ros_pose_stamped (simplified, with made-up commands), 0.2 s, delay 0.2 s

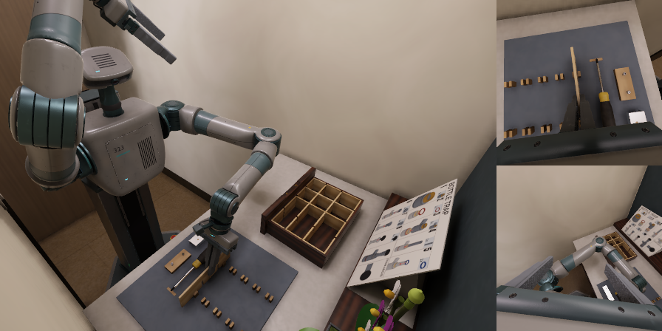R 277 89 677, 18 67 -72, 84 -48 -24, 128. L 552 -88 57, -1 -33 -94, -100 3 0, 5. Base. Camera 914 -410 849, -45 66 -60, 81 58 3
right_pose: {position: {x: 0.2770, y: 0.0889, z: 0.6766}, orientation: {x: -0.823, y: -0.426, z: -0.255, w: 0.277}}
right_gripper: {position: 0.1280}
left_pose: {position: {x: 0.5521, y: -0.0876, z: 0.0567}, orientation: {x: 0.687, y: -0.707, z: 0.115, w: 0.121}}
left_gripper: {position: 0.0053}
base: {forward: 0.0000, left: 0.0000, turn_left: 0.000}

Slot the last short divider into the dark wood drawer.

right_pose: {position: {x: 0.2764, y: 0.0889, z: 0.6768}, orientation: {x: -0.823, y: -0.426, z: -0.255, w: 0.277}}
left_pose: {position: {x: 0.5542, y: -0.0821, z: 0.1436}, orientation: {x: 0.690, y: -0.704, z: 0.117, w: 0.121}}
left_gripper: {position: 0.0003}
